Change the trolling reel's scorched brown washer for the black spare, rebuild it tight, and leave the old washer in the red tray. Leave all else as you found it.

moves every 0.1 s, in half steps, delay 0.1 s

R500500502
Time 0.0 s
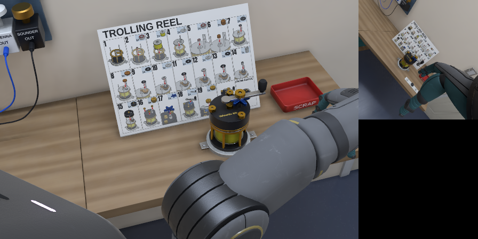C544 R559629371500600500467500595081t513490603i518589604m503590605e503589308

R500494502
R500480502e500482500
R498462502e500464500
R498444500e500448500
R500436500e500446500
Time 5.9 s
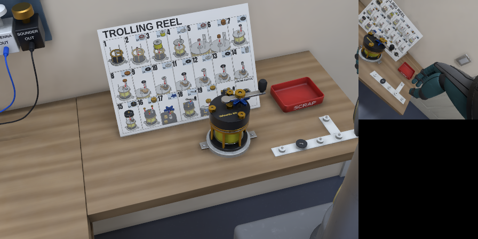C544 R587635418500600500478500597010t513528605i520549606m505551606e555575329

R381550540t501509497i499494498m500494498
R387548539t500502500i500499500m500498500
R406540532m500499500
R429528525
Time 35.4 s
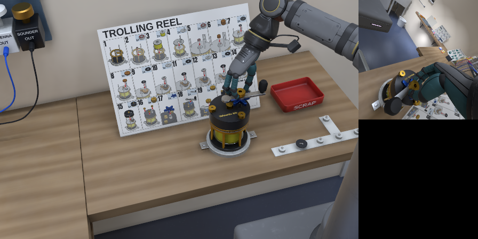C544 R529664441501600501407501463023t513522604i520558605m505557605e604622392

R502500498498644502500t501497500i500503500
R500500498499642504500t500498500
R500502498501638504500t499498500m500501500e451334404
R500502498501634504500m500501500
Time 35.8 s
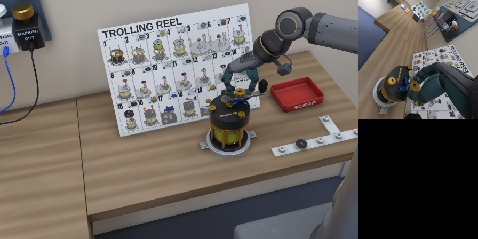C544 R529664441502600500406501534028t514520604i520560605m505560605e610608381

R500504498498630502500
R500504500498630502500t499499500m500501500
R500498502500634500500e322424436
R501488506504640501500
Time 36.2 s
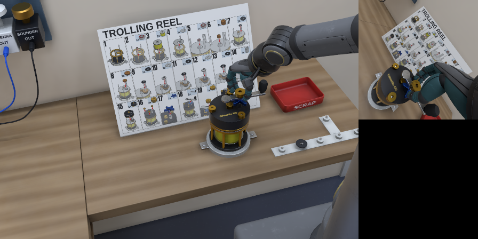C544 R529666440501600498464503593030t513518604i520561605m505561605e578577363

R501486506506644499500
R503490506506644499500
R503496504504644497500e461544591
R502498502502644498500
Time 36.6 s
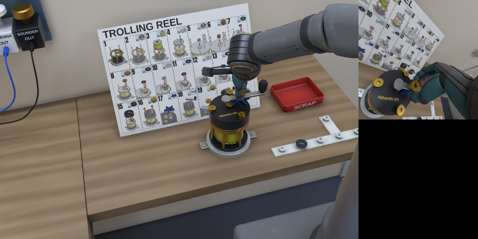C544 R529664441499600499544501590030t513518604i520561605m505561605e568579369

R500500500500644498500i500499500
R500502498498644498500t500505500i500493500m500494500
R500504498497644496500t500510500i500489500m500489500e443582581
R502504498497614496500t500503500i499498500m500499500
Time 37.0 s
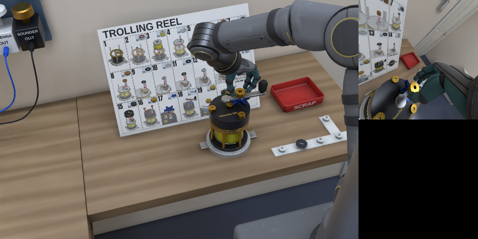C544 R529663441498600501596501528026t513520604i520558606m505558605e559591384

R502502498497568496500t501507499i499498499m500498499
R502502498498528498500t502513496i499497498m500495497
Rt501512497
Rt501509498i499495499
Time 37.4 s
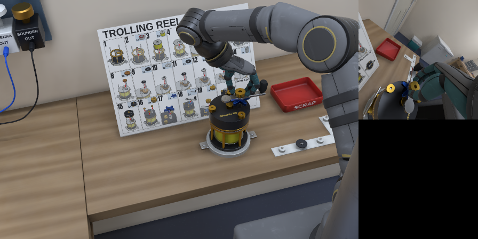C544 R528664441500600500599500488020t513523604i520555605m506556605e556596389

Rt501509498
R502500500500490500500t501511497i499494498m499494498
R502500500500452500500t501512497
R502498500500412500500t501514496i499494498
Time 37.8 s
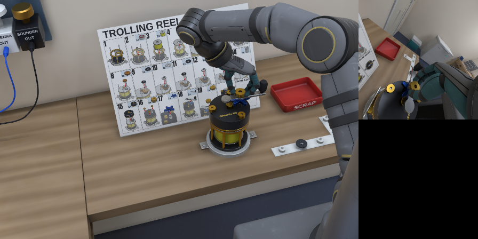C544 R529664441500600500600500490020t513523604i520555605m505555605e556596389

R502498500500382500500e546436441
R502498500500370500500
R502498500500366500500
R502498500500366500500
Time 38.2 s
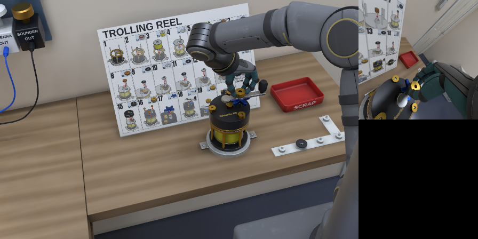C544 R528664441500600500579500561019t514523604i520554605m505555604e564584377

R502498500500366500500e545448410
R504500499500366500500
R504500499500368500500
R504500499500374500500e549488460
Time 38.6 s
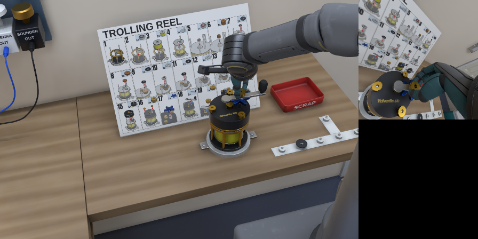C544 R528664441500600499513501599019t514524604i520555605m505555604e571577363

R502502502500380500500t498513496
R502500502500386502500
R503498504501386504500e676592571
R503496506501384504500
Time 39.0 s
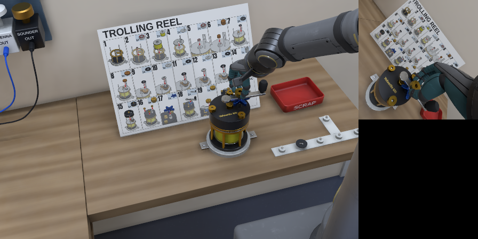C544 R528664440502600499448502585019t513525604i520555605m504556605e589581366

R503496506501378504500
R503496506501372504500
R503498506500366502500
R501498504498364502500e494644594
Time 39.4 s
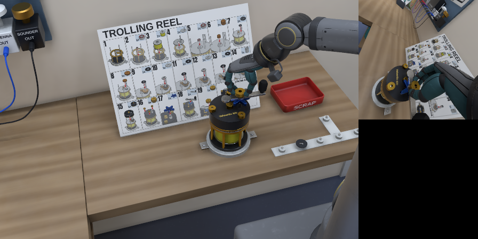C544 R529664441501600500404501529019t513524604i520555605m504556605e610609381

R501498504498364502500
R501500504496366503500
R500500502498366502500
R498498502498376500500
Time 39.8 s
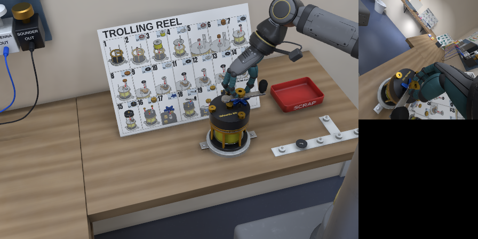C544 R529664441500600501412501453019t514524604i520555605m505556605e600624396

R498498502498412500500
R498498500498462500500t498509498i499495499m501495499
R500500500500534500500t499503500i500498500m500499500e529500490
R500498500500590500500t500499500i500501500m500501500
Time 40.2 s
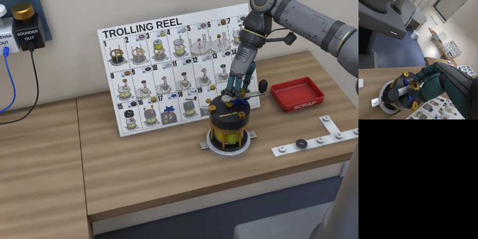C544 R529664441500600500431500428020t513523604i520556605m505556605e592625400

R500498502500626500500i500502500m499502500e608476437
R500498502498640502500t501499500i500502500m500502500
R500498500498644502500t501498500i500502500m500503500
R500498498498644502500t500497500i500502500
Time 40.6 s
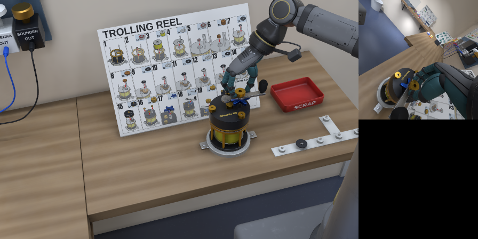C544 R529664441501600501400501495025t513521604i520558605m505558605e608618388

R500500498501642504500e502360405
R500500498501638504500
R500502498501632504500t500499500i500501500
R500504498500628502500t500499500
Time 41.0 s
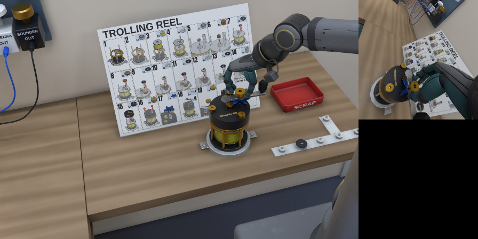C544 R529664441501600499427501569029t513519604i520560605m505560605e602592373

R500504500500630500500m501501500
R502496502502636500500t500499500e329430437
R501488506504640501500i500501500
R501486506506644501500
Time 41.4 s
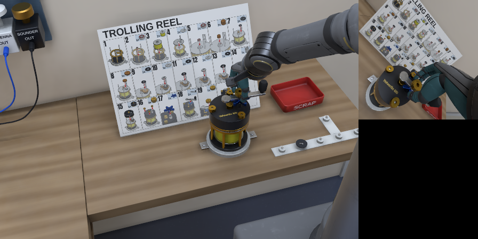C544 R529665440500600498496502600030t513518604i520560605m506561605e573576362

R501492506506644499500
R501496504504644497500
R502500502501644496500e454558598
R502502500499644496500i500498500m500499500
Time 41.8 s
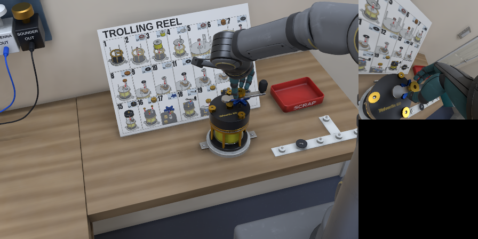C544 R529663441498600500563501577031t513518604i520561605m506561605e567580370

R502502498498644498500t500506500i500493500m500493500
R500502498498640498500t500508500i500491500m500491500
R500502498498608498500t500505499i499498499m500498499
R502502498497564496500t501509498i499498499m500498499e479542536
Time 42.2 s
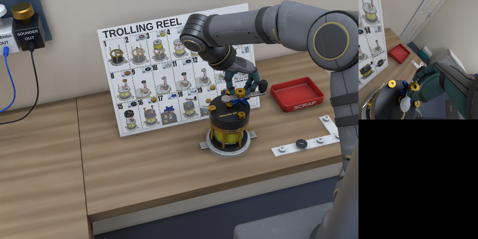C544 R529663441499600501600501498021t513522605i520555605m506556606e557594387

R502502498t501513496i499497498m499495497
Rt501509498i499497499m499496498
Rt501508498
Rt501509498i499496499
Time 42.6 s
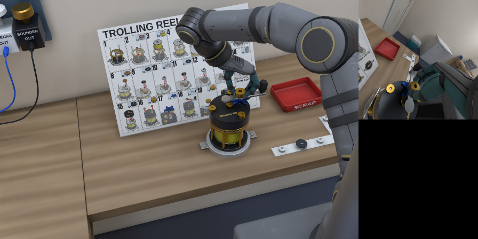C544 R528664441501600500599499487020t513523604i520556605m505556604e556596389

R502500500500486502500t501511497m500496499
R502500500500448502500i500495499
R502500500500406502500t501513497i500494499m500494499
R502498500500378500500e545436439
R502498500500368498500i499494499
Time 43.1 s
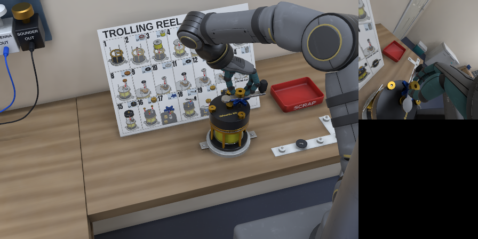C544 R528664441499600500598501520019t513524604i520555605m505556605e560589383

R502500500500366498500t500513496
R502500500500366500500
R502500500500366500500
R502500502500366500500e538460417
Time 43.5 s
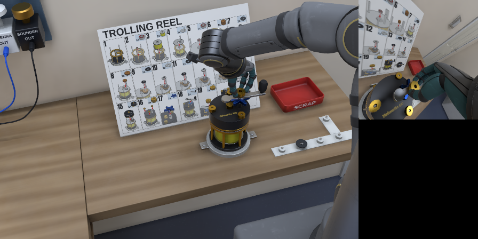C544 R528663441500600500556500583019t513523604i520555605m505555605e568579368

R502500502500370500500
R504502499498376500500
R502502502500384502500e588514505
R502502502500388502500
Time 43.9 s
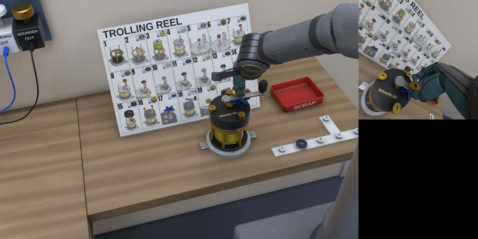C544 R528664440501600499484501599019t514524604i520556605m505556605e576576361

R503498504501388504500t499511497i499493498
R503496506501384504500
R503496506501378504500
R503498506501372504500
